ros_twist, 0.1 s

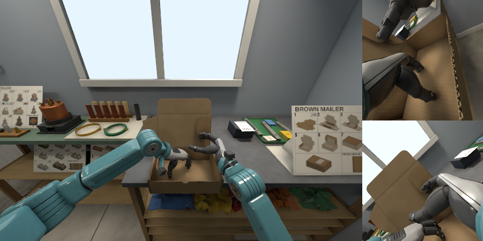R 611 -67 947, 53 84 -8, 84 -53 0, 75, tips 15 1 124, 21 92 125, 4 91 125. L 570 7 817, 1 0 -100, -56 83 -1, 76, tips 15 -1 125, 21 -92 125, 4 -93 125. Base. Head 0 29. Camera 214 0 1259, 88 0 -48, 0 -100 0

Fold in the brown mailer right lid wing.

right_twist: {linear: {x: -0.084, y: -0.048, z: 0.006}, angular: {x: 0.01, y: -0.01, z: 0.27}}
right_gripper: {position: 0.078}
right_thumb: {thumb_x: 0.000, thumb_y: 0.000, thumb_z: 0.000}
right_index: {index_x: 0.000, index_y: 0.000, index_z: 0.000}
right_middle: {middle_x: 0.000, middle_y: 0.000, middle_z: 0.000}
left_twist: {linear: {x: 0.000, y: 0.000, z: 0.000}, angular: {x: 0.00, y: 0.00, z: 0.00}}
left_gripper: {position: 0.078}
left_thumb: {thumb_x: 0.000, thumb_y: 0.000, thumb_z: 0.000}
left_index: {index_x: 0.000, index_y: 0.000, index_z: 0.000}
left_middle: {middle_x: 0.000, middle_y: 0.000, middle_z: 0.000}
cmd_vel: {linear: {x: 0.000, y: 0.000}, angular: {z: 0.00}}
head: {pan: 0.00, tilt: 0.00}
